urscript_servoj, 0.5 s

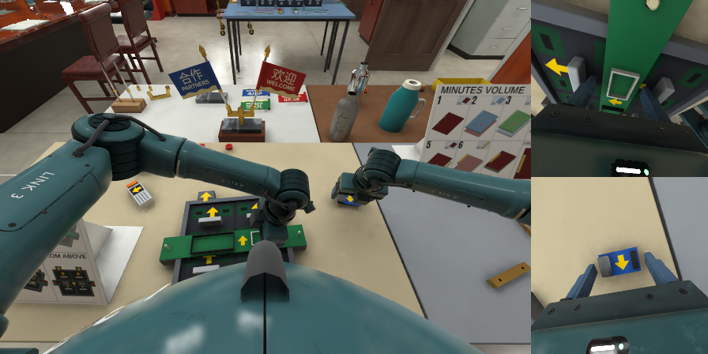R joints 62 54 -85 107 -130 70 70, 477 -256 27, 32 -6 -95, -18 -98 0, 85. L joints 80 4 -109 96 -99 91 11, 342 18 36, -3 33 -94, -99 -11 -1, 77. Torso joints 394. Base. Head 0 49. Camera 108 0 539, 66 0 -75, 0 -100 0
servoj([1.0799, 0.9459, -1.4918, 1.8618, -2.2610, 1.2191, 1.2156]) # right
rq_move(59) # right
servoj([1.3982, 0.0761, -1.8989, 1.6800, -1.7323, 1.5873, 0.1962]) # left
rq_move(75) # left
set_torso([0.394])
set_base([0.000, 0.000, 0.0000])
set_head([-0.0021, 0.8483])

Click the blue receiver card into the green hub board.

servoj([1.0650, 0.9288, -1.4951, 1.8283, -2.2725, 1.2026, 1.2181]) # right
rq_move(152) # right
